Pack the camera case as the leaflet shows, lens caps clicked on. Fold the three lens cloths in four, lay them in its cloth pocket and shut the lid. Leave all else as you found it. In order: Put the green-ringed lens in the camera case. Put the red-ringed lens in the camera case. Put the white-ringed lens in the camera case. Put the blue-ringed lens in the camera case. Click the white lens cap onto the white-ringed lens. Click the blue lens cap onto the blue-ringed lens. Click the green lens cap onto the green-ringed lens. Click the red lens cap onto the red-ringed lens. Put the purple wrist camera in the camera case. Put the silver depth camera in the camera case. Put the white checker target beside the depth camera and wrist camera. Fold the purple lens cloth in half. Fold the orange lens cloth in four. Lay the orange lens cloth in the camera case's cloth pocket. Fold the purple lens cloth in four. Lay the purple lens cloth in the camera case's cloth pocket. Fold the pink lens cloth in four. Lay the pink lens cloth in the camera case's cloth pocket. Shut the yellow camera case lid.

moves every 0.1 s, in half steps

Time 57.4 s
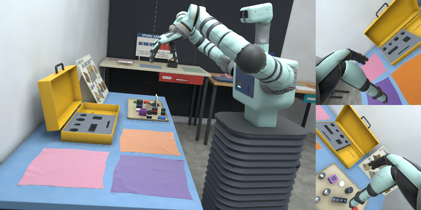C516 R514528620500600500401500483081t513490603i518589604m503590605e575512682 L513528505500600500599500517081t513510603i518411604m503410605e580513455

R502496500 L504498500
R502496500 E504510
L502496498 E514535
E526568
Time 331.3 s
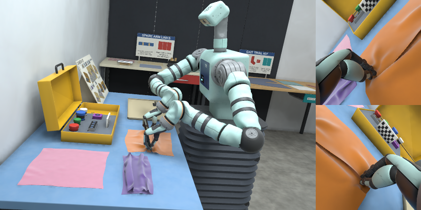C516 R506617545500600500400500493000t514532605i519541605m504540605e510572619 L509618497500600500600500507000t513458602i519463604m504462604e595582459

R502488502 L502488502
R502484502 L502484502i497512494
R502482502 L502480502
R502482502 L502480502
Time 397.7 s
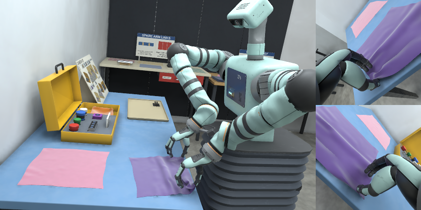C516 R535613479500600500401500488032t513517604i517562605m503562606e528521529 L541614431500600500599500511032t513483605i518438605m503438605e587521383

R500496502 L500494502
R498492502 L498492500498500502500
R494488501 L494488499
R492486501 L492486501
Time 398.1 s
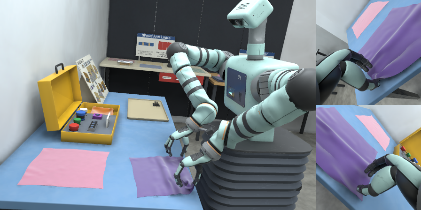C516 R534612479500600500401500488032t513517604i517562605m503562606e528520530 L540612431499600499599501511032t513483605i518438605m503438605e588520383

R488484500 L490482501
R486482502 L486480500
R486482502 L484480500
R484482500 L484482500
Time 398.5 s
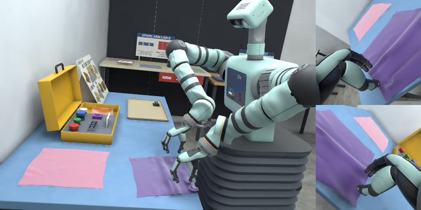C516 R531609479500600500401500488032t513517604i517562605m503562606e527518532 L536609430499600499599501511032t513483605i518438605m503438605e588518383

R482484499 L484484500
R482484499 L484482500
R486484500 L486484500
R490486501500500500500 L488486500e491490505
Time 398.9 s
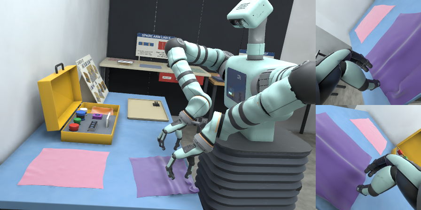C516 R527606478500600500401500488032t513517604i517562605m503562606e526517535 L532606430499600499599501511032t513483605i518438605m503438605e588516383

R492490501 L492490501
R496494501 L496492501
R498496502 L498494500
hold
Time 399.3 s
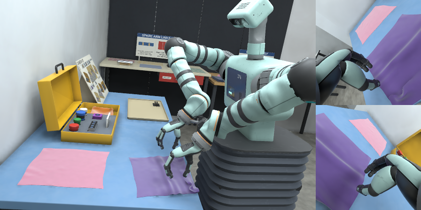C516 R525605478500600500401500488032t513517604i517562605m503562606e525516535 L531605429499600499599501511032t513483605i518438605m503438605e588515384

hold
hold
R500504500500498500500 L501504504500498500500
R498512500500496500500 L501514504500496500500
R494522499500494500500 L501522504500494500500
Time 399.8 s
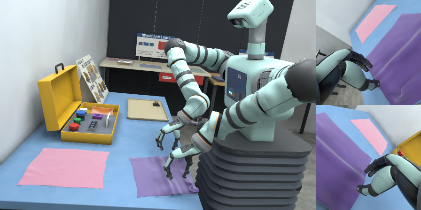C516 R525606478500600500401500487032t513517604i517562605m503562606e525517535 L531606430499600500599501512032t513483605i518438605m503438605e586516384

R492528499500494500500 L503528506500492498500
R490530499500494500500 L503530506500492498500
R492530501500494500500 L501530506500494500500
R494524501500494502500 L501524504500494500500
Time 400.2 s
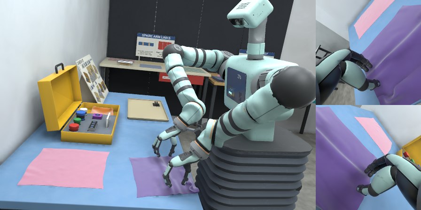C516 R523614477500600501402501482032t513517604i517562605m503562606e524524536 L531614431500600500598500518032t513483605i518438605m503438605e580521385

R496516499500496502500 L502514502
L502506502
hold
hold
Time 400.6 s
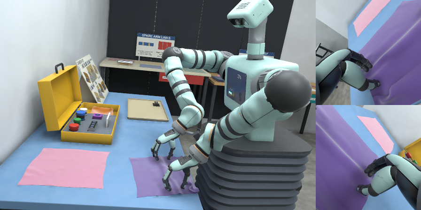C516 R522616477500600501402500480032t513517604i517562605m503562606e524526536 L531617431500600500598500520032t513483605i518438605m503438605e578523385

hold
R500498502
R502500502 L502498502
L502500502
R502498502 L502502502
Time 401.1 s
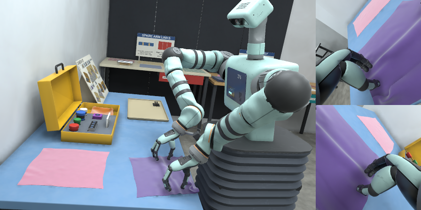C516 R522617477500600501402500480032t513517604i517562605m503562606e524526536 L531617431501600500598499520032t513483605i518438605m503438605e578523386

R502500502
R502502502 L502500502
hold
hold
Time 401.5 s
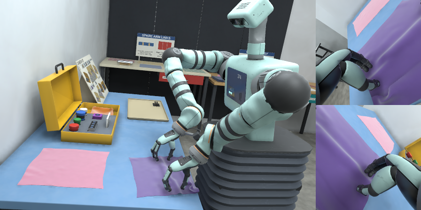C516 R522617477500600501402500480032t513517604i517562605m503562605e524527536 L531618431500600500598500520032t512483605i518438605m503438605e577523386

Rt500503500i500497500m500497500 Lt500496500i500502500m500502500
Rt500505500i500495500m500495500 Lt500494500i500504500m500505500
R502500502t500505500m500495500 Lt500494500
Rt500505500i500495500m500495500 Lt500494500i500504500m500504500
Rt500504500i500495500m500495500 L502502500t500495500i500504500m500504500
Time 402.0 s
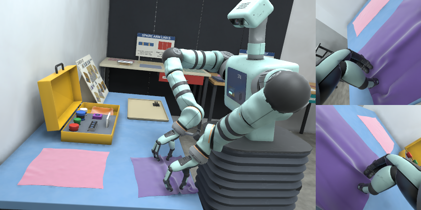C516 R522618477500600501402500480022t513522604i517557605m503556605e524527536 L531618431501600500598499520022t512478605i518443605m503443605e577523386

Rt500504500i500495500m500495500 Lt501495499i500504500m500504500
Rt500504500i500495500m500495500 L500500500t501494499i500504500m500504500
R500502502t500504500i500495500m500495500 Lt500495500i500504500m500504500
Rt500504500i500495500m500495500 Li500504500m500504500
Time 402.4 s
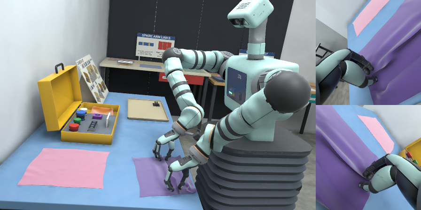C516 R522618477500600500402500480012t513526605i517550605m503550605e524527536 L531618431500600500598500520012t513472604i518448605m503448605e577523386

R502500502t500505500i500495500m500495500 L502500502t500497500i500504500m500504500
Rt500505500i500495500m500495500 L502502502t500496500i500504500m500505500
Rt500505500i500494500m500494500 Lt500495500i500504500m500505500
R502502502t500506500i500493499m500494500 Lt500495500i500504500m500505500
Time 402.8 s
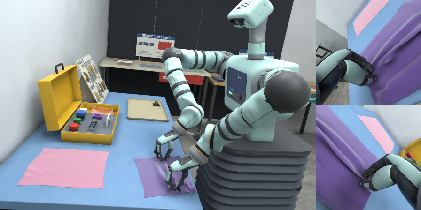C516 R522617477499600500402500480003t513529605i517546606m503544606e524527536 L531617431500600500598500520005t512470605i518452605m503453605e577523386

Rt500507499i500493498m500494499 Lt500494500i500505500m500505500
Ri500495499m500498499 L500500500t500493500i500505500m500505500
Rt501511496i499492497m501496498 Lt501497499i500506499m500506499
Rt501516494i499489496m501495497 Li500507498m500501499
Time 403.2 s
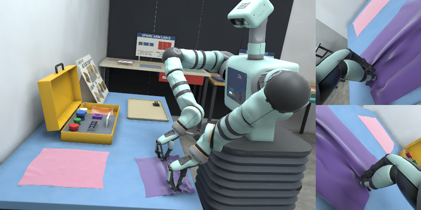C516 R522617477500600501402500480000t513531605i518542605m503541606e524527536 L531617431500600500598500520000t512468606i518455606m503457606e577523386

Rt501518493i499489495m501494497 Lt501495498i500505498m500502499
Rt501518494 L502502500t501488497i499504499m501503499
Ri497491496 Lt501483495i498507497m501505498
R500500500 Lt502481493i498510496m501506497
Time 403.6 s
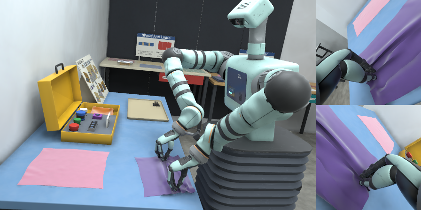C516 R522617477500600501402500480000t514531605i521541605m504541606e524527536 L531617431500600500598500520000t512467606i518456606m504457606e578523386

R500502500 Lt502481493
Ri498489496
hold
hold
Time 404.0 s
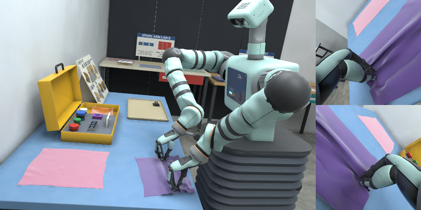C516 R522617477500600501402500480000t513531605i518540605m504541606e524527536 L531617431500600500598500520000t512467605i517456606m504458606e578523386

R502502502
Rt501518493m500493497
hold
L500500500
R502500502
L500502500
R502502502
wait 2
R502498502 L500498500
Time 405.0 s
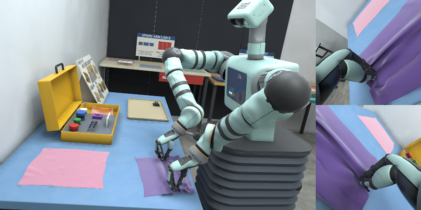C516 R522617477500600501402500480000t513531605i518540605m504540606e524527536 L531617431500600500598500520000t512467605i517456606m504458606e578523386

R500494502 L500494500
R498488502 L498488500
R500480502498498500500 L498480502
R500476502 L500474502
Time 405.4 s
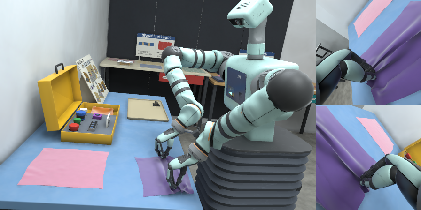C516 R521615477500600500402500479000t513531605i518540605m504540606e523525537 L531615431501600500598499520000t512466605i517456606m504458606e579522385

R498474502 L498472502500498502500
R496472501 L496474499
R494472501 L494474499
R492474501 L492472499
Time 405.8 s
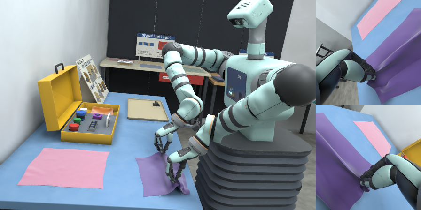C516 R520609477500600500402500479000t513531605i518540605m504540606e523521538 L529609430500600500598500521000t512466605i517456606m504458606e581519385

R492474501 L492472501
R492474501 L492474501500502500500
R492474499 L490474499
R492476499500502500500 L488476498
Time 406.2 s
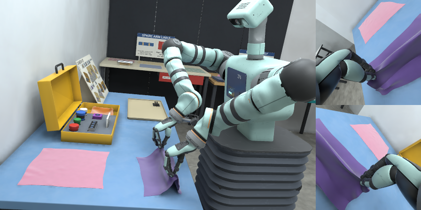C516 R518604476500600500402500479000t513531605i518540605m504540606e523518540 L527604430500600500598500520000t512466605i517456606m504458606e584516385

R490476501 L488476500
R488476500 L488474500
R488476500 L488474500
R490474501 L488476500500502500500
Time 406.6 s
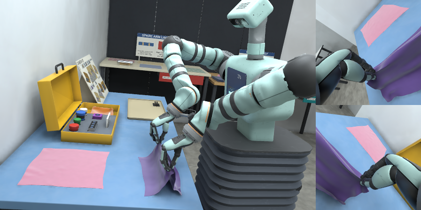C516 R515600476500600500402500480000t513531605i518540605m504540606e523515541 L524600429500600500598500520000t512466605i517456606m504458606e585514385

R490474501 L488474498
R490476501500502500500 L488474498
R490476499 L488476498
R490476499 L488476500
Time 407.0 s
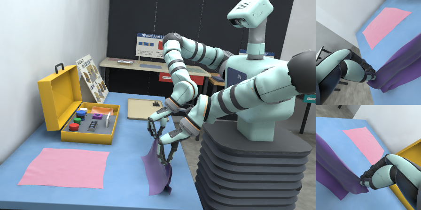C516 R512594475500600500402500481000t513531605i518540605m504540606e523512543 L520594428500600500598500519000t512466605i517456606m504458606e586512385

R490476501 L488474500
R488474500 L488474500498502500500
R490474501500502500500 L488474500
R490476501 L490476501e499484504
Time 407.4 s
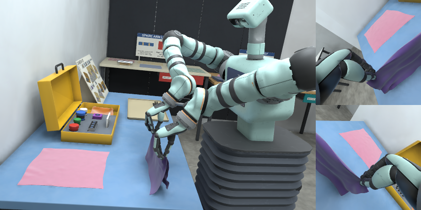C516 R509589475500600500402500482000t513531605i518540605m504540606e523509544 L517589428500600500598500518000t512466605i517456606m504458606e587510386

R490476501 L490476501
R492478501 L490478501
R492480501 L492480499
R496486501 L494486499
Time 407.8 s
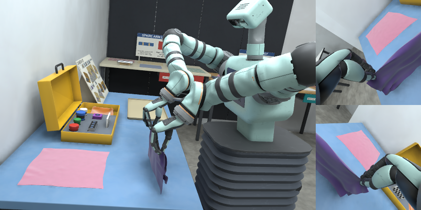C516 R507585475500600500402500482000t513531605i518540605m504540606e523507546 L515585428500600500598500518000t512466605i517456606m504458606e587508386

R498490500 L496488501500502502500
L500492502
R502496502 L502496502500500500500
hold
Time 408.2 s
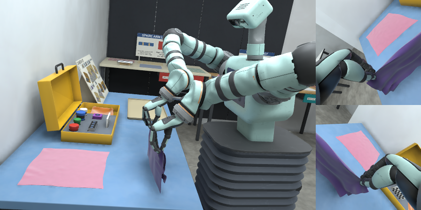C516 R506584474500600500402500482000t513531605i518540605m504540606e523507546 L515584427500600500598500517000t512466605i517456606m504458606e587507386

hold
hold
hold
hold
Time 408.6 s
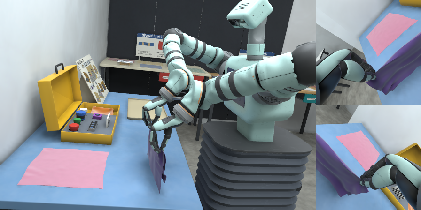C516 R506584474500600500402500482000t513531605i518540605m504540606e523507546 L515584428500600500598500518000t512466605i517456606m504458606e587507386

hold
hold
hold
hold
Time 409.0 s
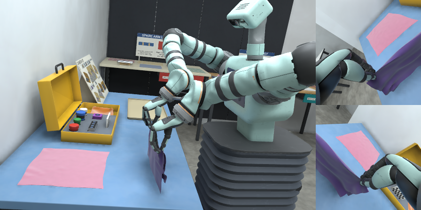C516 R506585474500600500402500482000t513531605i518540605m504540606e523507546 L515584428500600500598500518000t512466605i517456606m504458606e587507386

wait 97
R498496502 L498496502
R492496501500502502500 L492496501
R488496502 L486494502500500502500
R484494502 L482494501
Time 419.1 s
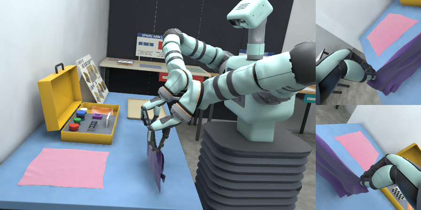C516 R505584474500600500402500483000t513531605i518540605m504540606e523507546 L513584427500600500598500518000t512466605i517456606m504458606e586507387

R478494501498500502500 L476494501500502502500
R474494500497502504500 L472494500499502504500
R469494502499502504500 L472494500
R471494502499500504500 L470492500499500504500
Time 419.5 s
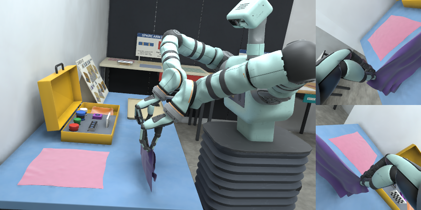C516 R498584474498600500401498484000t513531605i518540605m504540606e522509547 L506584427498600500599502517000t512466605i517456606m504458606e582507388

R472492500499502504500 L470492500
R472492500499502504500 L472492500499502504500
R474494500497500504500 L472494500499502506500
R474494500497500504500 L470494500
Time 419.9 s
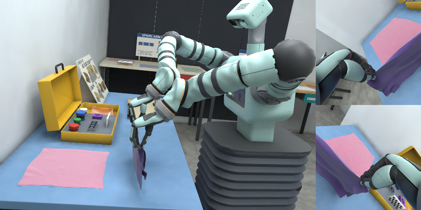C516 R492583474496600499401495484000t513531605i518540605m504540606e521511547 L499583427495600500599505516000t512466605i517456606m504458606e578507390

R472494500499502504500 L470492500499500504500
R471494502499502504500 L472492500499502504500
R472492500499502504500 L472494500497502504500
R472492500499500504500 L472494500
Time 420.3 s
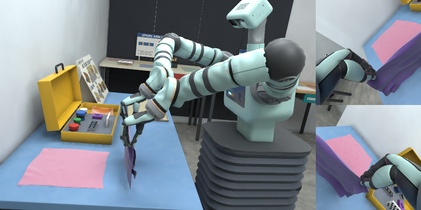C516 R484582473493600499401493486000t513531605i518540605m504540606e521513547 L492582426493600499599507515000t512466605i517456606m504458606e573507391

R474494500497500504500e501506494 L472494500499500504500e476498513
R476496501497502504500 L474494500
R484500502499502504500 L484500502499502504500
R494508503499500504500 L492508503499502504500
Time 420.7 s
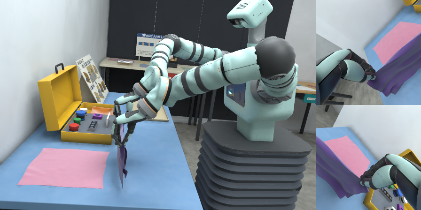C516 R479582473491600498401491486000t513531605i518540605m504540606e521514546 L486582426491600499599509515000t512466605i517456606m504458606e569507393

R503514505499500506500 L502512502499500504500
R512520504 L512518504499500506500
R518522504499500504500 L518522504499500506500
R520524505499500504500 L519524507499500504500
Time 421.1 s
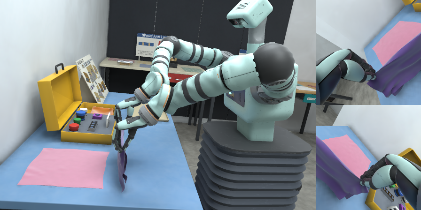C516 R480587473487599498402487486000t513531605i518539605m504540606e521516546 L487587426487599499598513514000t512466605i517456606m504458606e570511392

R520524505499500504500 L520524505499500504500
R522524505499500504500 L522522505499500504500
R523520505499500504500 L523520505499500504500
R525518506499500506500 L525518506499500506500
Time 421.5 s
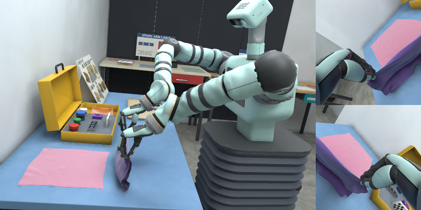C516 R485593474484599498402484486000t513531605i518539605m504540606e521518545 L491593427484599498598516514000t512466605i517456606m504458606e571514390

R525518508499500506500 L525518506499500506500
R527516506499500506500 L527518508499500506500
R527516506499500506500 L527516508499500506500
R527518506499500506500 L527516506499500506500
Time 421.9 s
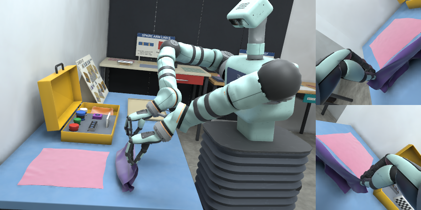C516 R489597475480598497403480486000t513531605i518539605m504540606e521519543 L496597428480598498597520514000t512466605i517456606m504458606e573518388

R527518506499500506500 L527518506499500506500
R529516506499500506500 L527516506499500506500e503510496
R529518506499500506500e501520492 L529516506499500506500
R527518506499500506500e496534499 L527516506497500506500
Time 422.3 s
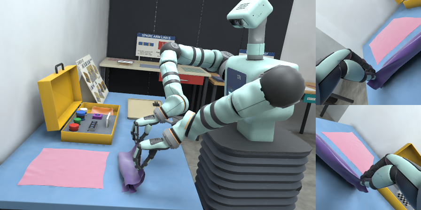C516 R496602475475597496404475486000t513531605i518539605m504540606e521522541 L503602429475597497596525514000t512466605i517456606m504458606e575521387

R527514506499502506500e493544507 L527516506497500506500
R529516508499500508500e495546507 L529516506499500506500
R529514506499500508500e497542506 L529512506499500508500
R531512506499500508500e499544504 L531512506499500508500
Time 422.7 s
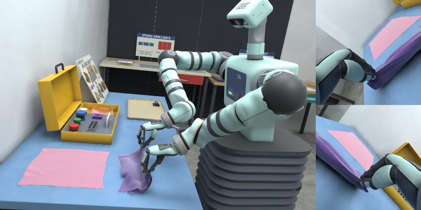C516 R501605476470595496405470487000t513531605i518539604m504540606e520531542 L508605429471596496595530514000t512466605i517456606m504458606e577525386

R531510506499500508500e499546506 L531510506499500506500
R531508506499500506500e501548508 L531508506499500506500
R531508506497500508500e503550506 L533508507499500508500
R533508507497500508500e505552507 L533508509499500508500
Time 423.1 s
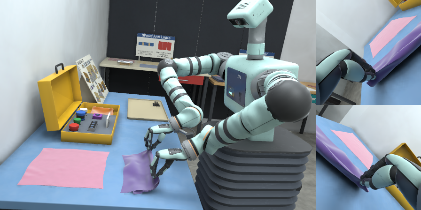C516 R508608477465593495407464487000t513531605i518539604m504540606e520542544 L515608430465593496592536513000t512466605i517456606m504458606e579528384

R533510507499500508500e507556507 L531508506499500508500
R533510507499500508500e509556505 L531508506499500508500
R533508507499500508500e513558508 L533508507497500506500
R531510506499500508500e517560508 L533508507497500506500
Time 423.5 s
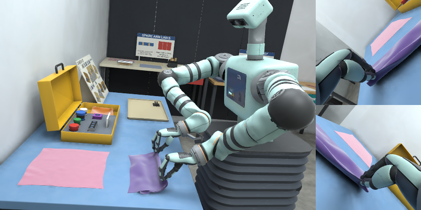C516 R515610478460592494409460487000t513531605i518539604m504540606e522554546 L521610431460591495590540513000t512466605i517456606m504458606e581532383

R531510506499500508500e521560509 L531508506499500508500
R533508507499500508500e523560509 L531510506499500508500
R529506506499500508500e521552509 L527508506499500506500
R523506505499500506500e519540507 L523504505499500506500
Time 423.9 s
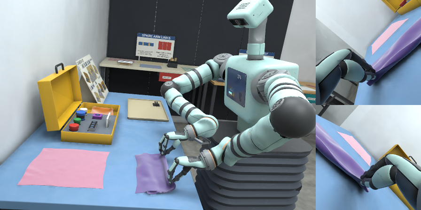C516 R522613479455589494412454488000t513531605i518539604m504540606e527567548 L528613432455589494588546513000t512466605i517456606m504458606e583537383

R518504504499500504500e516530504 L518502504
R512502504e512522504 L511502506500500502500
R508500503498500502500 L508500503
hold
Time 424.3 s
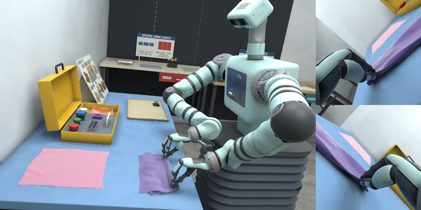C516 R524614479453588493413452488000t513531605i518539604m504540606e530573549 L531614433453588494587548513000t512466605i517456606m504458606e584539383

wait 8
Rm500495497
Rt501513495i499497498m499500498 Lt501488496i500506497m500502498
Rt500501498i500509502m499509500 Lt501501498i501495499m500493499
Rt500492499i500516501m499517501 Lt500511499i501487500m500488499
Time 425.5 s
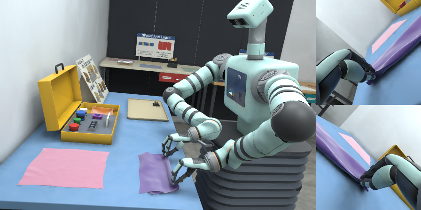C516 R524614479453588493413452488000t512531605i518540605m504541605e530573549 L531614433453588494587548513000t512466605i517455606m504457606e584539383

Rt501490500i500517501m500515501 Lt500514500i500489500m500487500
Ri500513499m500509500 Li500492500
Ri500506499 Lt500505500m500496500
Rt500499500
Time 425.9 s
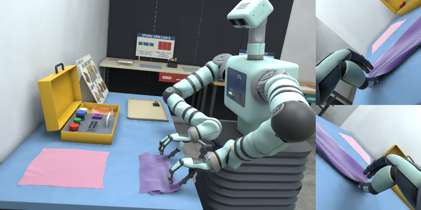C516 R524614479453588493413452488021t512522605i518556605m503556606e530573549 L531614433453588494587548513022t512478605i518443606m504443605e584539383

hold
hold
Li500501500
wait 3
Le510506497
Le525516495
